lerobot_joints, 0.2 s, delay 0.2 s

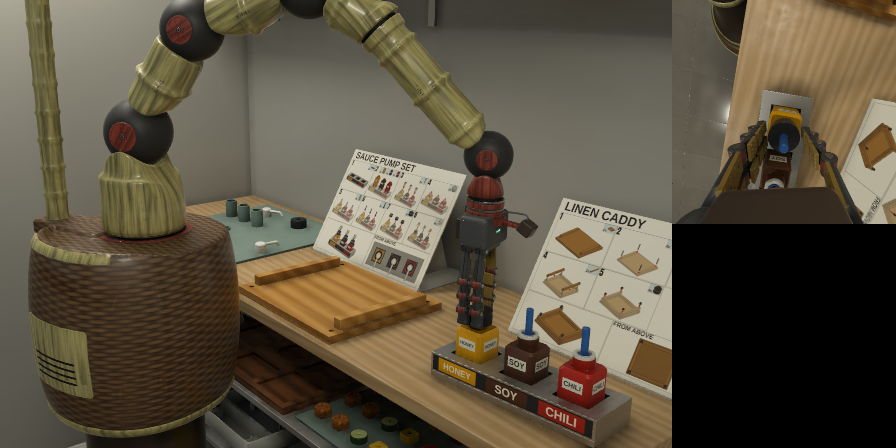R joints 69 32 29 76 0 43 -159, 261 -609 135, 0 1 -100, 100 -1 0, 55. Torso joints 345. Base. Camera -937 -1148 664, 78 56 -28, 58 -82 0
{"j1.pos": 69.4, "j2.pos": 32.1, "j3.pos": 28.5, "j4.pos": 76.2, "j5.pos": 0.3, "j6.pos": 43.3, "j7.pos": -159.0, "grip.pos": 42, "t1.pos": 344.9, "forward.pos": 0.0, "left.pos": 0.0, "turn_left.pos": 0.0}

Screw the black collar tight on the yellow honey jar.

{"j1.pos": 69.4, "j2.pos": 32.0, "j3.pos": 28.6, "j4.pos": 76.3, "j5.pos": 0.4, "j6.pos": 43.1, "j7.pos": -159.1, "grip.pos": 34, "t1.pos": 344.9, "forward.pos": 0.0, "left.pos": 0.1, "turn_left.pos": 0.0}
